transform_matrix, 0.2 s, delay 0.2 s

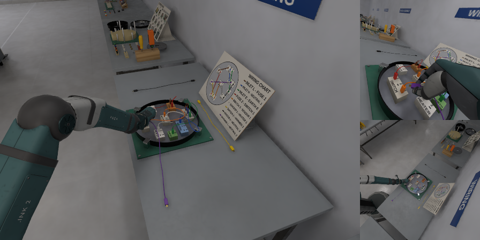R 760 -247 109, 44 9 -89, 71 -64 29, 1, tips 15 36 124, 16 59 126, 6 44 64. Base. Camera -17 -347 766, 76 -5 -65, -7 -100 0
matrix: 0.543 0.713 0.443 0.760 0.763 -0.639 0.093 -0.247 0.350 0.288 -0.891 0.109; gripper: 0.001; thumb: 0.015 0.036 0.124; index: 0.016 0.059 0.126; middle: 0.006 0.044 0.064
base: 0.000 0.000 0.000

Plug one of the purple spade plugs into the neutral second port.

matrix: 0.240 0.941 0.240 0.759 0.925 -0.146 -0.351 -0.339 -0.295 0.306 -0.905 0.125; gripper: 0.000; thumb: 0.017 0.054 0.117; index: 0.019 0.041 0.118; middle: 0.006 0.045 0.063
